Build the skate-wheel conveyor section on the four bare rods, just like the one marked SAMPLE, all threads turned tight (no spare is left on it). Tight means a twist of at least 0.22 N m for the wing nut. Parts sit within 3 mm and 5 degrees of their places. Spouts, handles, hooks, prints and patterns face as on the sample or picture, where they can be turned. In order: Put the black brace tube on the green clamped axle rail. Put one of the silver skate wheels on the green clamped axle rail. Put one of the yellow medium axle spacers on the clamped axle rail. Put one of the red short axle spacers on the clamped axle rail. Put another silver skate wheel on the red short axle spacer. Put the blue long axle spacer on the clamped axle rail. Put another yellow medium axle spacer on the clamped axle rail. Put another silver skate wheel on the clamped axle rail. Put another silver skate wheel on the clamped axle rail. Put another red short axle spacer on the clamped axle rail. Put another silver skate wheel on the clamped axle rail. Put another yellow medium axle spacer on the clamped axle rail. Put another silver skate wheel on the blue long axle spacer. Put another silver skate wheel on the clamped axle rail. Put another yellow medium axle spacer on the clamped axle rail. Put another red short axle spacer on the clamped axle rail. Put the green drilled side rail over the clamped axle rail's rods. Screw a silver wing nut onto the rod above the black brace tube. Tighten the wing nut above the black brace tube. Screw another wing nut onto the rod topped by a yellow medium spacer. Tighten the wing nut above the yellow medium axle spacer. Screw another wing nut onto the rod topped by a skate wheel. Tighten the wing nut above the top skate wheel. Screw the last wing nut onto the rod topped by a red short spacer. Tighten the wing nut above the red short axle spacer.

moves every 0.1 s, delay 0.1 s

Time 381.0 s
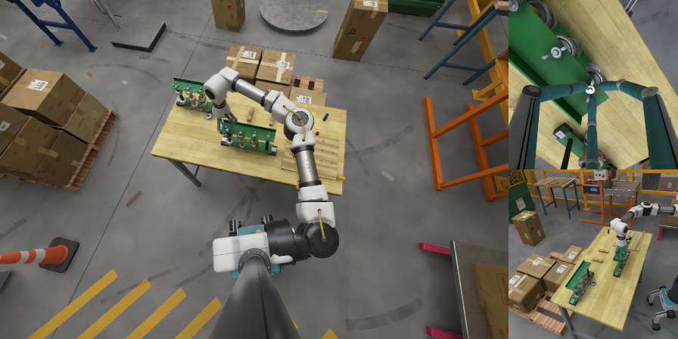C569 R459714394500600500401500487021t500483699i515509700m485506699e537641349

R501481499t500499500m498500500
R502484499t500497501
Rm503502500
Rm504503500
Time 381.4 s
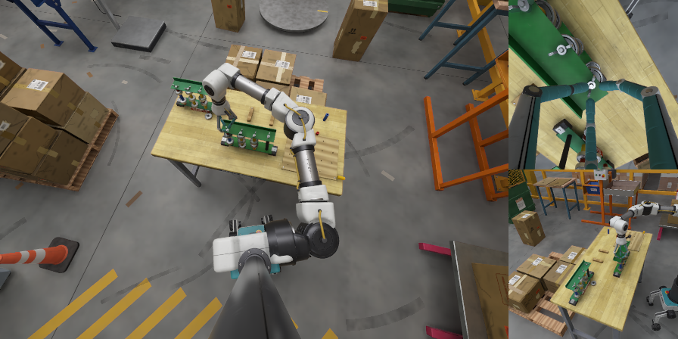C569 R459709394500600500401500485023t500484699i515509700m481506699e536639349

hold
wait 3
R499499498
R499499497
hold
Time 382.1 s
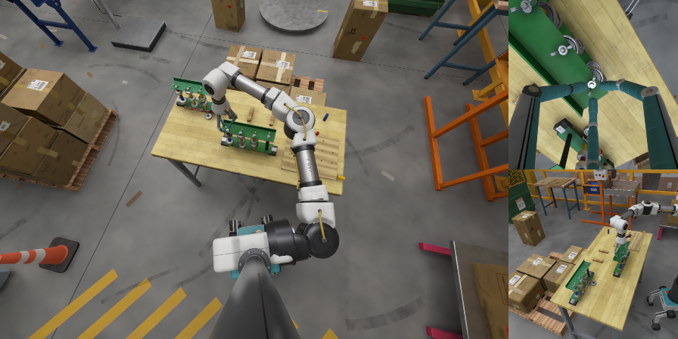C569 R459708394500600500401500485022t500483699i515509700m485509699e537639349

hold
hold
R500499499500482500500
R500500499500464500500
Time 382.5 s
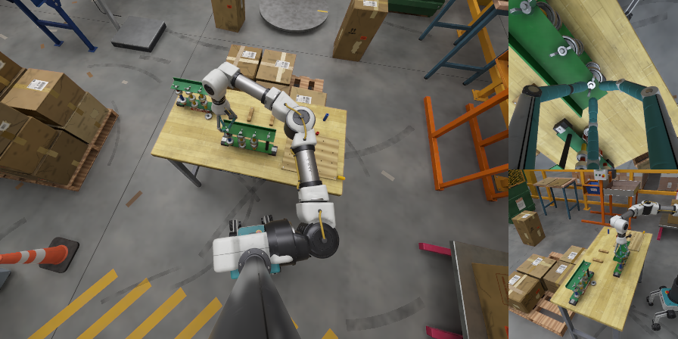C569 R459708394500600500401500485022t500483699i515509700m485509699e537639349

R500500499500448500500
R500500499501442500500
R500500499501440499500
R501500499501439499500
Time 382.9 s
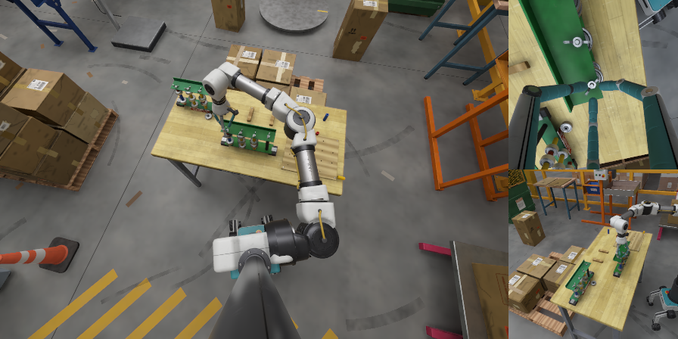C569 R460708394500600500417500444022t500483699i515509700m485509699e537639349

R501500499500439499500
R500501499500442500500
R500504499500457500500
R500508499
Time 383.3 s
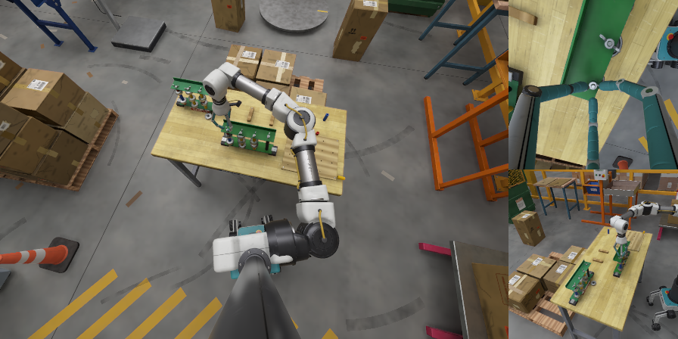C569 R460709394500600500468500405022t500483699i515509700m485509699e537640349

R499511499
R499512499
R499510498
R499507498500502500500
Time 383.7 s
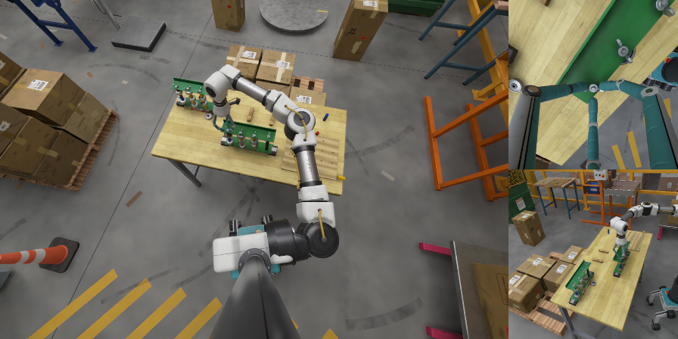C569 R460711394500600500489500401022t500483699i515509700m485509699e538642349

R499503498500518500500
R499501499500535500500
R499500499500550500500
R499499499500554500500
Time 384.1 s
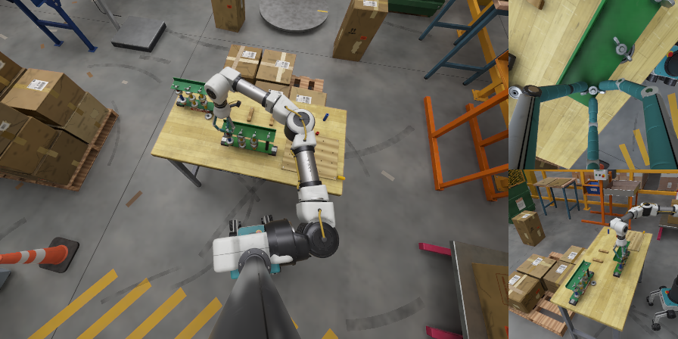C569 R460714394500600500476500403022t500483699i516508700m485509699e538643349

R499499498500541500500i498502500
R498499498500525500500
Ri495505500
Ri495506499
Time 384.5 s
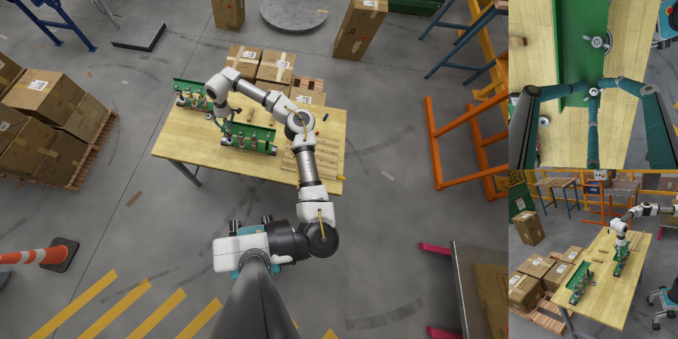C569 R460714394500600500434500425023t500483699i518505700m485509699e537643349

Ri494507499
Ri494508499
R496499498500502500500i493509500
R496498497500515500500i492510500
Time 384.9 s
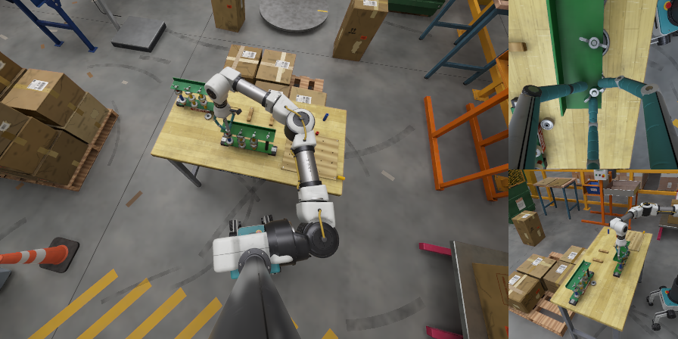C569 R460714394500600500431500428023t500483699i518504699m485509699e537643349

R496498497500530501500
R495498497501543501500i491511499
R495499497501550501500
R494499498500552501500
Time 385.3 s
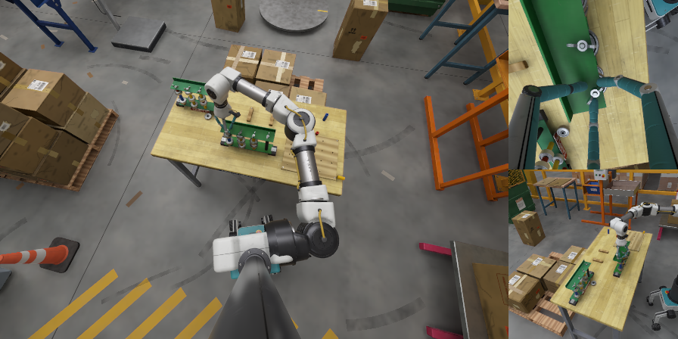C569 R460714394500600500413500452024t500483699i519501699m485511700e537642349

R493498498500551501500i491515500
R493498499500538501500i489522501m500494500
Ri489526501
Ri491515499m499491499
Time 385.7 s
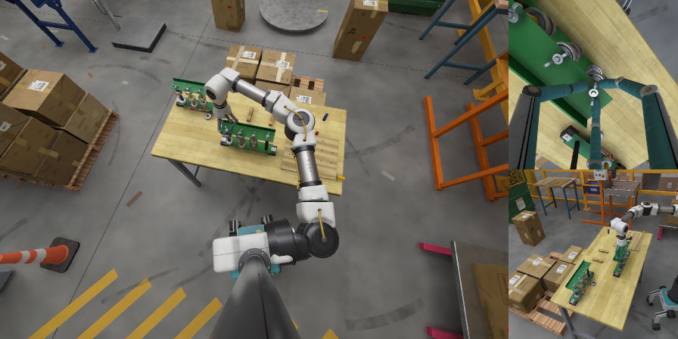C569 R459714394500600500400500498023t500483699i511515700m486512700e536642350

R500499500i505493500
Ri507489500
Ri506491500m496496500
R502499500500504500500i502496500
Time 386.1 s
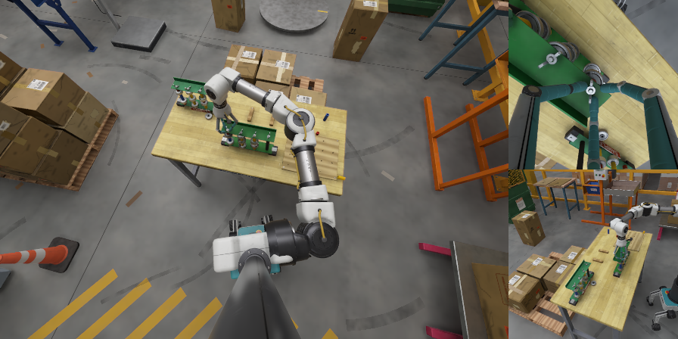C569 R460714394500600500400500503021t500483699i514511699m487509699e538642350

R502499500500519500500m495495500
R502499500500535500500
R502499500500534500500m495494501
R502499500m494493501
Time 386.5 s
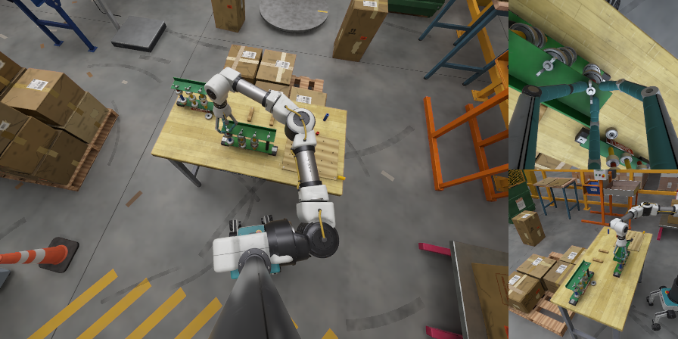C569 R460714394499600500402499518021t500483699i515509699m488510699e538642350

Rm493492501
R503499500500504499500m492491500
Rm491490500
Rm490489500
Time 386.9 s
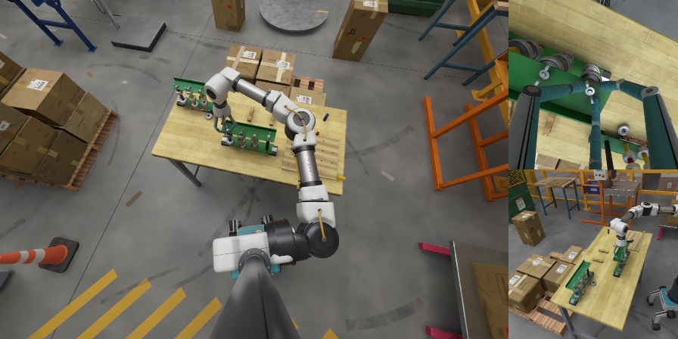C569 R460714394499600500407499536022t500482699i515509699m489513699e539642350

R503500500500500499500t500498500i502501500m487489500
R502499500500494499500m486489501
R500499499501488500500m486488501
R500496499501488500500m485488501
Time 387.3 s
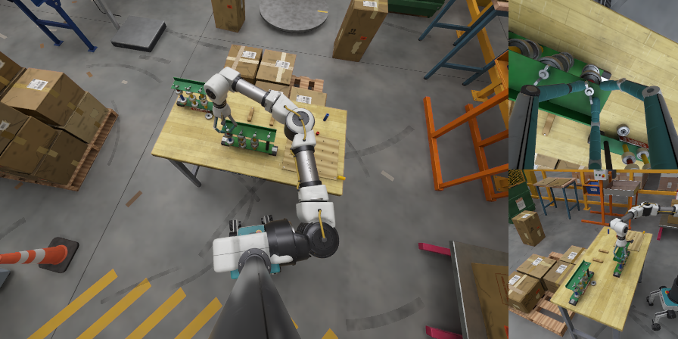C569 R460714394500600500406500534025t500480700i516510699m487512699e538642350

R501492500
R503485501m487491500
R504480501m487491500
R505481501t500502500
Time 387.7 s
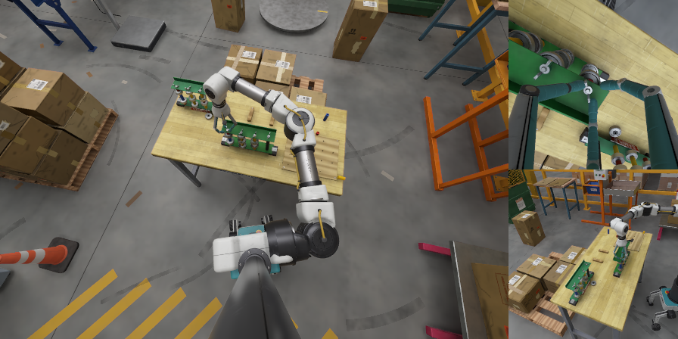C569 R459712394499600500403499525028t500479700i517510699m482510700e538641349

hold
Rm507506500
Rm510509500
Rm510508500
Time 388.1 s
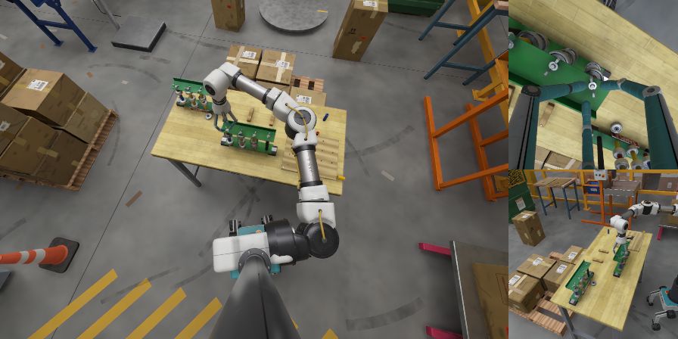C569 R460708394499600501403499525029t500481700i517510699m476504700e538639349

hold
hold
hold
R499499499500481499500t500503499i498499499m503498499
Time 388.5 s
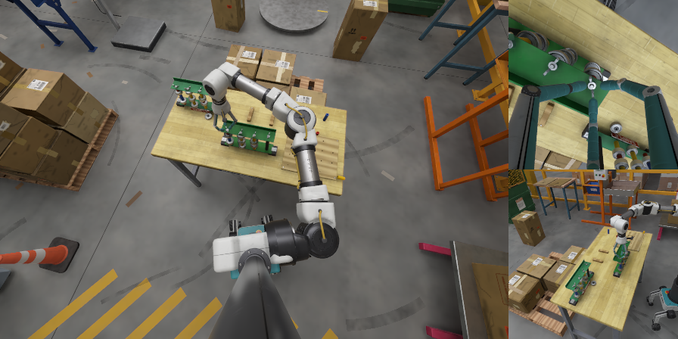C569 R460708394500600501403499525026t500481700i517510699m483510700e537639349

R499500499500462499500t500507498i492495498m509495497
R499500499500446499500t500502499i498499499m502499499
R499500499500439500500t500505499i494496498m506497498
R500499499500437500500t500497502i503502502m496502502
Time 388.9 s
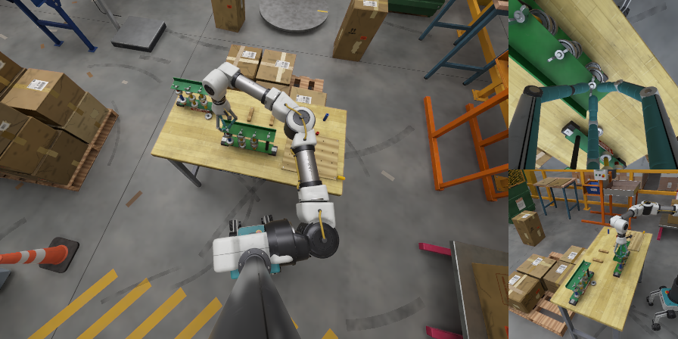C569 R460708394500600500401500488015t500485698i512507698m488507698e537639349

R500499498500436500500i503502502
R500499498500436499500t500496501
R499500498500436499500
R499499499500436500500
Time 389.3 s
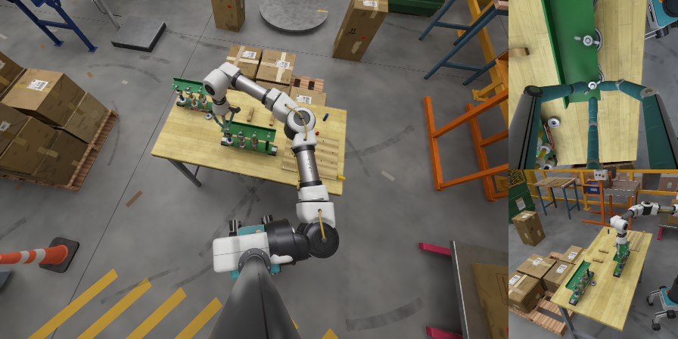C569 R460709394500600500425500434021t500483700i514508699m486508699e537640349

R499500499500439500500
R500504499500455500500
R500509499
R500512499
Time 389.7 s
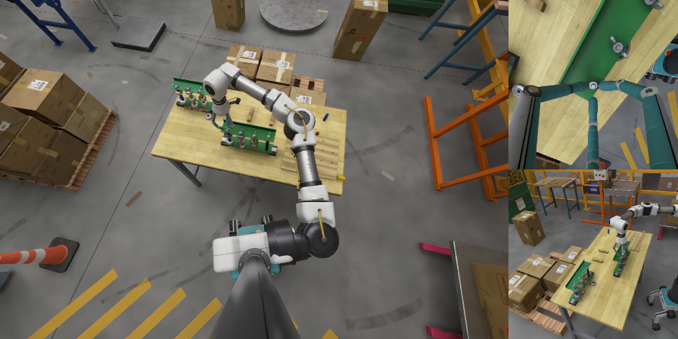C569 R460709394500600500484500401021t500483699i515509700m485508700e537641349

R499512499
R499510498
R499507498501502500500
R499503498501516500500
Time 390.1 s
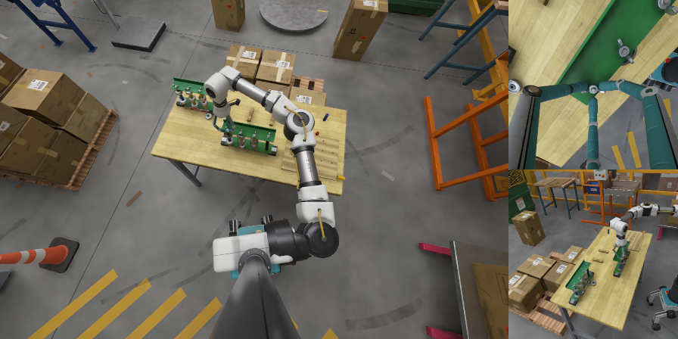C569 R460713394500600500489500401022t500483699i515509700m485508700e537643349

R499501498500532500500
R499499498500544500500
R499499499500548500500e499497499
R498499498500536500500
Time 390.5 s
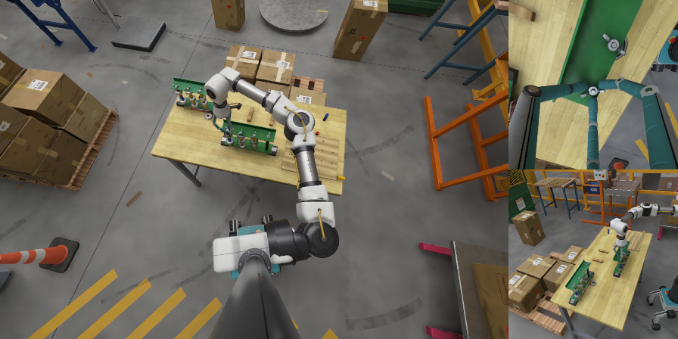C569 R460714394500600500458500409022t500483699i517506700m485508700e537644349

R498499498500522500500i498504500
Ri497506500
Ri496507500
Ri495508500
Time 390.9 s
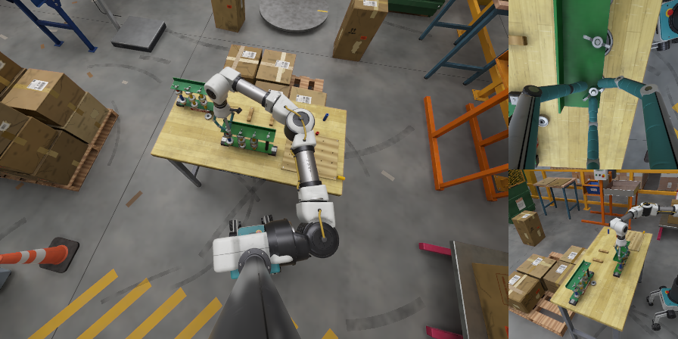C569 R460714394500600500437500423022t500483699i518505700m485508700e537642349

hold
R497499498500501501500t500503500i493504500m502499500
R496499498500511501500t500504499i492501498m505497498
R495499497500522501500t500511497i483495495m514492495
R495499498500532500500t500517494i474490490m522487491
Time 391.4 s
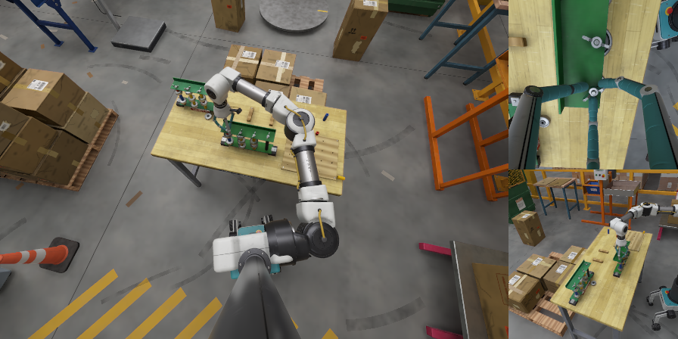C569 R460714394500600500436500423021t500484699i518506700m486508699e537643349

R496498498500535500500t500513495i475494491m520489492
R496499498500527500500t500495502i498511502m497501501
R497500497i505517505m493502503
Ri506521506m490501503
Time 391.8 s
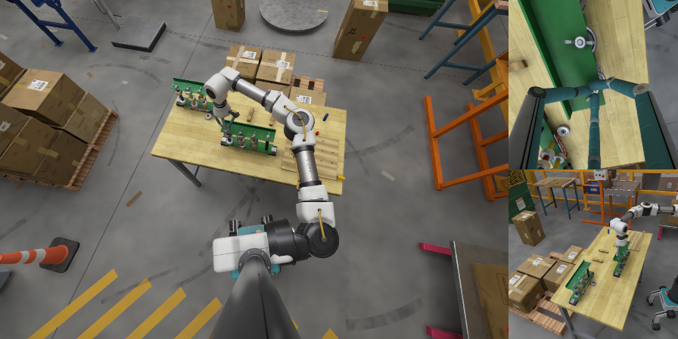C569 R460714394500600500413500450005t500493697i509492695m494506697e537642349

Rt500497501i507523506m492500502
Ri508525506
Ri509526506
R494501495500503500500i513525507m498497500
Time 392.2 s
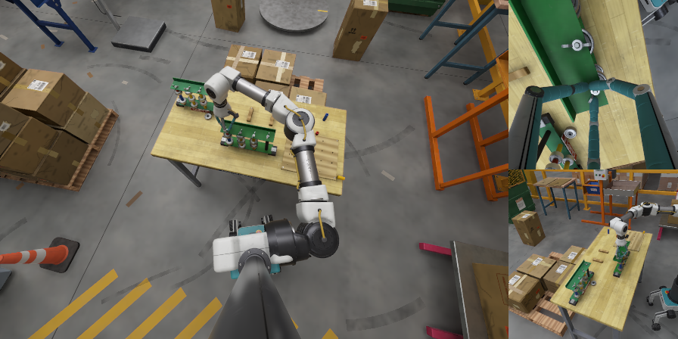C569 R460713395500600500411500455015t500485700i508494696m486510700e536642349

R493501495500516500500i514527507m499496500
R492501494500529500500i515529507m499495500
R492501494500528501500i516531507m499494500
R492501494500519501500i516537507m499492499
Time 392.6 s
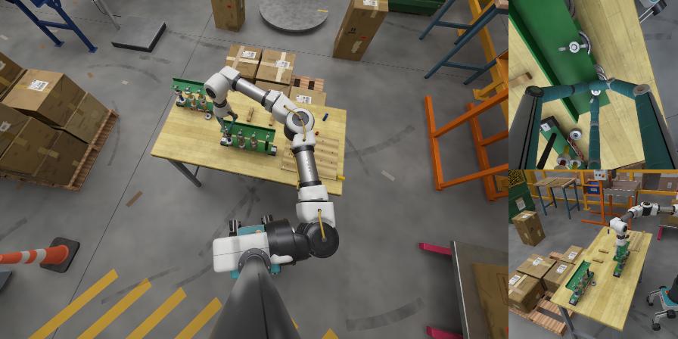C569 R460713395501600500406501466016t500485700i508494696m486512700e535642349

Ri517541508m499490499
Ri519544508m499488499
Ri520546508m499487499
Ri522549507m500485498
